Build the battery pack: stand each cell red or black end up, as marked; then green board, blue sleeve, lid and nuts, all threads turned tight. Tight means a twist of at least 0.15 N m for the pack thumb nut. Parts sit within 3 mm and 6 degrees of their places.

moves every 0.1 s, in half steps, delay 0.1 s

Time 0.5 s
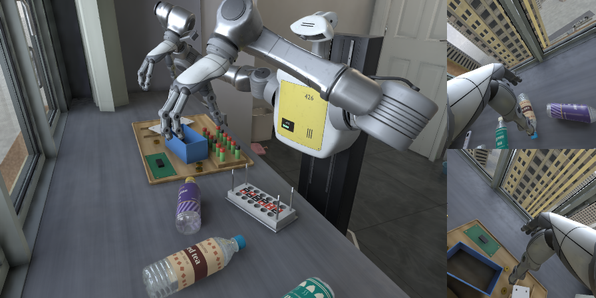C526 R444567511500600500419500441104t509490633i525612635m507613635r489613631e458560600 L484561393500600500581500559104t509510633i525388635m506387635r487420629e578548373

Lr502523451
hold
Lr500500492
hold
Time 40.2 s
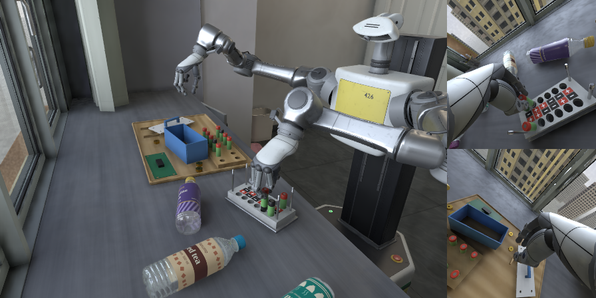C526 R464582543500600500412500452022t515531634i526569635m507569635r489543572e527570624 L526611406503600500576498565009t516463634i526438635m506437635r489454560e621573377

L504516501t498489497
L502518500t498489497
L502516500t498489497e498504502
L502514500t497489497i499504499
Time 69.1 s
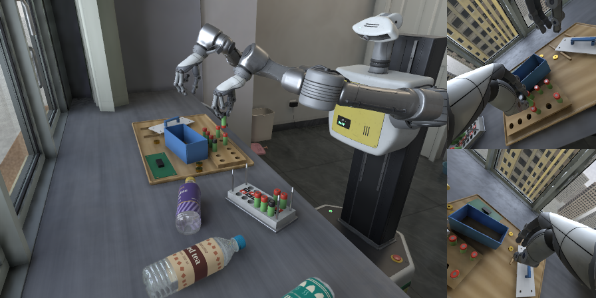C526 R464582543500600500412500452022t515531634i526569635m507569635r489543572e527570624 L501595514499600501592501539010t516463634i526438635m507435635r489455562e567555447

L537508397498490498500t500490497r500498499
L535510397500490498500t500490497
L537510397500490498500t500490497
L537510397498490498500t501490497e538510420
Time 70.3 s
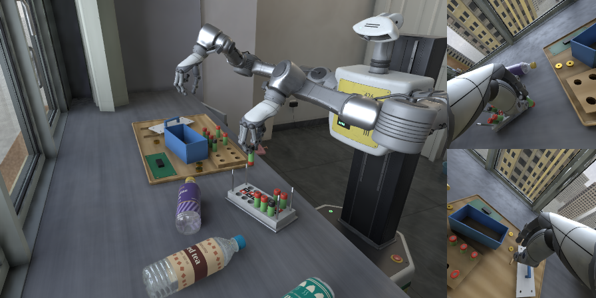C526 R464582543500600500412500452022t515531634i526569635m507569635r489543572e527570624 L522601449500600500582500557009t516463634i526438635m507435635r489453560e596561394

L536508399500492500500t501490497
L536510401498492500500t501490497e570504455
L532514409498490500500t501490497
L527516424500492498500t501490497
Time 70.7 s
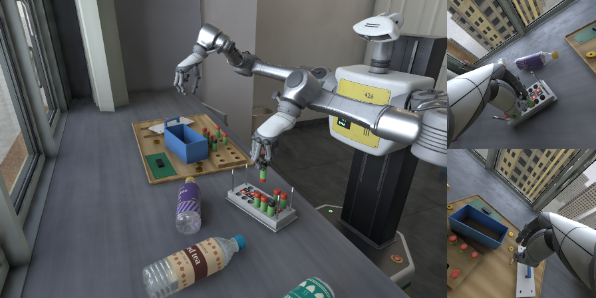C526 R464582543500600500412500452022t515531634i526569635m507569635r489543572e527570625 L530604425500600500577500563009t516463634i526438635m507435635r489453560e616563380

L517524454t501490497
L508528481498498500500
L503520496
hold
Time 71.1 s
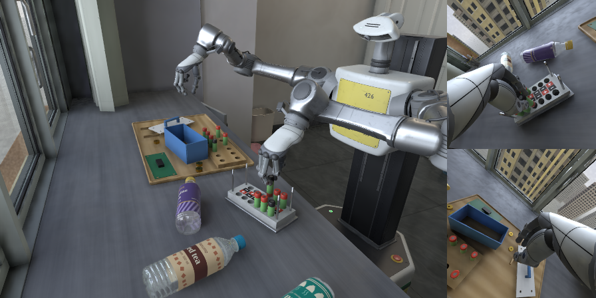C526 R464582543500600500412500452022t515531634i526569635m507569635r489543572e527570625 L532609419501600499576500565009t516463634i526438635m507435635r489453560e620566378

hold
hold
L502500500
L502502500
L502506500
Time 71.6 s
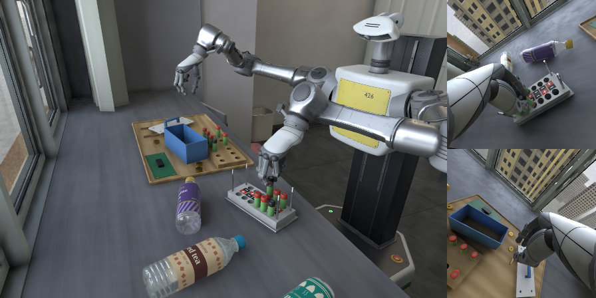C526 R464582543500600500412500452022t515531634i526569635m507569635r489543572e527570625 L532610419501600499576500565009t516463634i526438635m507435635r489453560e620566378

L504508501
L504512501
L502514498
L502516498
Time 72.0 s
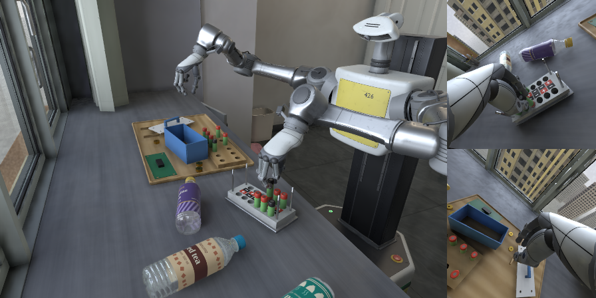C526 R464582543500600500412500452022t515531634i526569635m507569635r489543572e527570625 L532612419501600499576500565009t516463634i526438635m507435635r489453560e620568378

L502518500
L502516500
L502512500
L502506500502500500500
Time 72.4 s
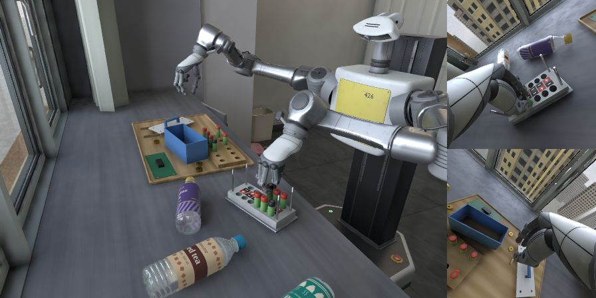C526 R464582543500600500412500452022t515531634i526569635m507569635r489543572e527570625 L532616419501600499576500565009t516463634i526438635m507435635r489453560e620570378

hold
hold
Lt501493498i499504499m499504498
Lt500498500i500501500m500501500
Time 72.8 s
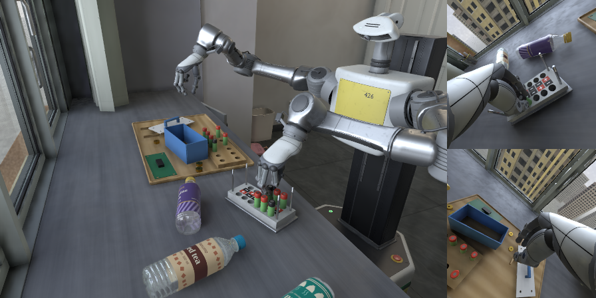C526 R464582543500600500412500452022t515531634i526569635m507569635r489543572e527570625 L532617419501600500576500565010t516463634i526438635m507436635r489453560e620571377

Lt500501500i500499500m500499500
hold
L502498498i500499500m500499500
Lt500501500i500499500m500499500
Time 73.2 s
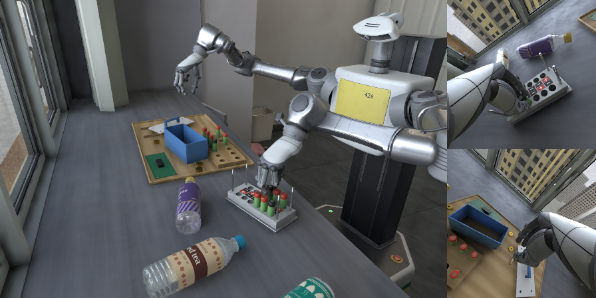C526 R464582543500600500412500452022t515531634i526569635m507569635r489543572e527570625 L532617419501600500576500565013t516464634i526436635m507434635r489453560e620571377

Lt500503500i500497500m500497500
Lt499504500i500496500m500496500
Lt500502500i500496500m500497500r500501502
Lt500501500i500497500m500499500r500502504
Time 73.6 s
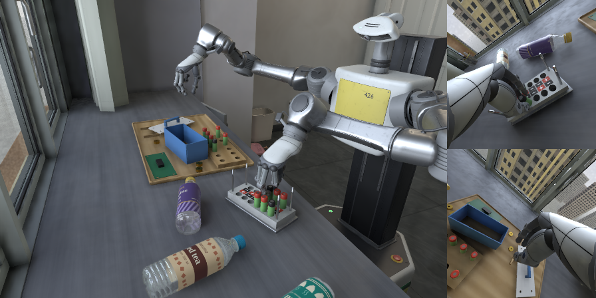C526 R464582543500600500412500452022t515531634i526569635m507569635r489543572e527570625 L532617419501600500576500565019t516467634i526433635m507431635r489453560e620571377

hold
L502496500
L504492501r500500501
L504474501r500501503
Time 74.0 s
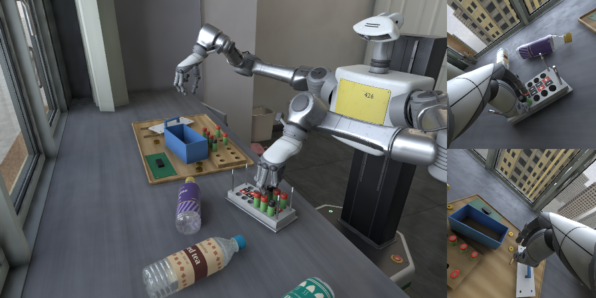C526 R464582543500600500412500452022t515531634i526569635m507569635r489543572e527570625 L532616419501600500576500565021t516468634i526431635m507430635r489455564e620571377

L502454500i499500500r500501505
L496432509498504500500t500501500r500501505e490460508
L489422524496510499500e478454516
L475440554494520499500r500500502e456466528
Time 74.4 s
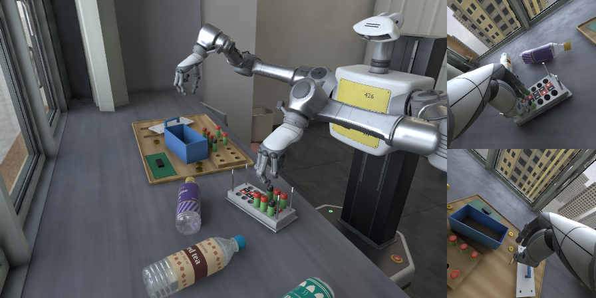C526 R464582543500600500412500452022t515531634i526569635m507569635r489543572e527570625 L531606420501600499577500563021t515468634i526431635m507430635r489456569e619566378

L464474581492528498500e438486537
L455498593490534498500r500500501e428496545
L454508597490536498500e427502549
L454512597490536500500e428504553
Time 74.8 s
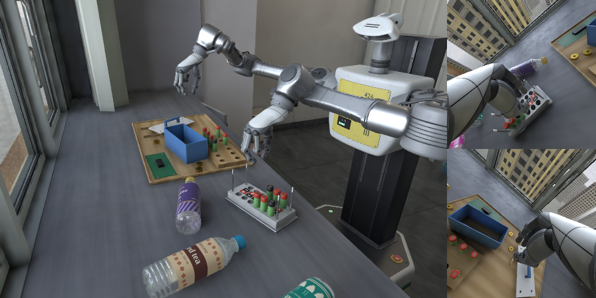C526 R464582543500600500412500452022t515531634i526569635m507569635r489543572e527570624 L523601437502600492589502545022t515469634i526431635m507430635r489456571e608560386

L456512597490534500500
L457512595490534500500
L456514597490536498500
L454514597490536500500
